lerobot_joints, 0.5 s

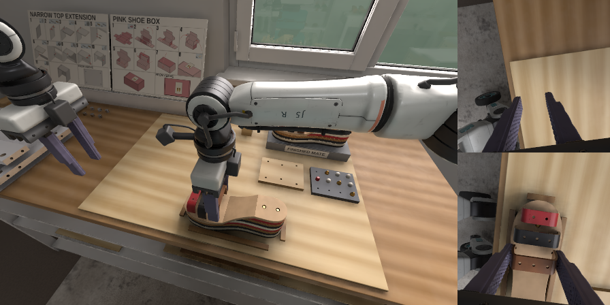R joints 98 -1 -97 88 -82 83 1, 386 85 80, 0 0 -100, 100 -6 0, 71. L joints 121 78 -110 111 99 -97 -61, 387 399 151, 0 0 -100, 100 -6 0, 40. Torso joints 269. Base. Camera 150 15 481, 70 13 -70, 19 -98 0
{"right_j1.pos": 97.5, "right_j2.pos": -1.5, "right_j3.pos": -97.0, "right_j4.pos": 87.6, "right_j5.pos": -82.1, "right_j6.pos": 83.1, "right_j7.pos": 1.4, "right_grip.pos": 55, "left_j1.pos": 120.8, "left_j2.pos": 78.0, "left_j3.pos": -110.3, "left_j4.pos": 110.6, "left_j5.pos": 99.3, "left_j6.pos": -97.1, "left_j7.pos": -61.2, "left_grip.pos": 31, "t1.pos": 268.8, "forward.pos": 0.0, "left.pos": 0.0, "turn_left.pos": 0.0}

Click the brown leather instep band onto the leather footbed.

{"right_j1.pos": 96.7, "right_j2.pos": -1.6, "right_j3.pos": -97.7, "right_j4.pos": 87.4, "right_j5.pos": -82.9, "right_j6.pos": 82.4, "right_j7.pos": 1.4, "right_grip.pos": 48, "left_j1.pos": 120.8, "left_j2.pos": 78.0, "left_j3.pos": -110.3, "left_j4.pos": 110.6, "left_j5.pos": 99.3, "left_j6.pos": -97.1, "left_j7.pos": -61.2, "left_grip.pos": 31, "t1.pos": 268.8, "forward.pos": 0.0, "left.pos": 0.0, "turn_left.pos": 0.0}
